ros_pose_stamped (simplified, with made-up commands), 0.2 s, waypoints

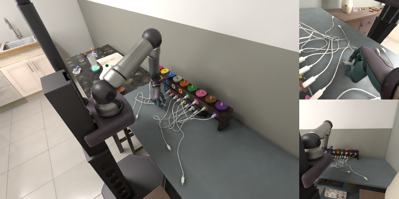R 412 47 28, 20 -40 -89, -89 -46 0, 1, tips 18 35 106, 18 58 108, 7 43 67, -9 40 60, -21 39 54. Base. Camera -40 -634 801, 35 67 -65, 82 -55 -13
pose: {position: {x: 0.4120, y: 0.0474, z: 0.0277}, orientation: {x: 0.831, y: -0.506, z: 0.197, w: 0.121}}
gripper: {position: 0.0008}
thumb: {thumb_x: 0.0178, thumb_y: 0.0350, thumb_z: 0.1065}
index: {index_x: 0.0185, index_y: 0.0582, index_z: 0.1084}
middle: {middle_x: 0.0067, middle_y: 0.0434, middle_z: 0.0670}
ring: {ring_x: -0.0095, ring_y: 0.0403, ring_z: 0.0597}
little: {little_x: -0.0210, little_y: 0.0394, little_z: 0.0538}
base: {forward: 0.0000, left: 0.0000, turn_left: 0.000}

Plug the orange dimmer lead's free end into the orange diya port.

pose: {position: {x: 0.4221, y: 0.0169, z: 0.0731}, orientation: {x: 0.872, y: -0.431, z: 0.206, w: 0.104}}
gripper: {position: 0.0000}
thumb: {thumb_x: 0.0207, thumb_y: 0.0579, thumb_z: 0.0907}
index: {index_x: 0.0233, index_y: 0.0352, index_z: 0.0904}
middle: {middle_x: 0.0067, middle_y: 0.0434, middle_z: 0.0659}
ring: {ring_x: -0.0095, ring_y: 0.0404, ring_z: 0.0576}
little: {little_x: -0.0207, little_y: 0.0396, little_z: 0.0530}
base: {forward: 0.0001, left: 0.0000, turn_left: 0.000}
